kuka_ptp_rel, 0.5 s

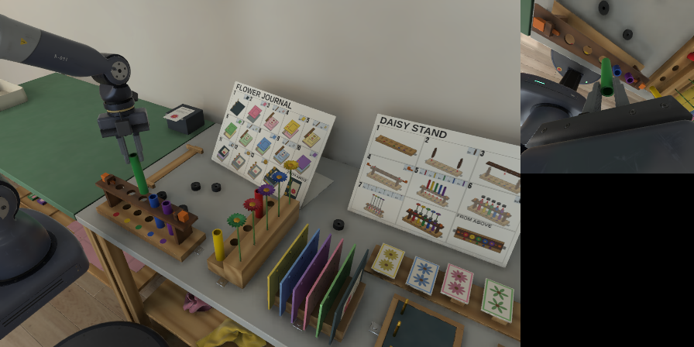R joints 6 15 107 -8 63 128, 374 -60 239, -9 -11 -99, 77 -64 0, 23. Torso joints 548. Base. Camera -54 -744 727, 66 45 -60, 55 -84 -2

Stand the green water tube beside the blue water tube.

PTP_REL {A1 -0.81, A2 0.20, A3 2.22, A4 -0.36, A5 -2.59, A6 1.20}
GRIP(19.8)
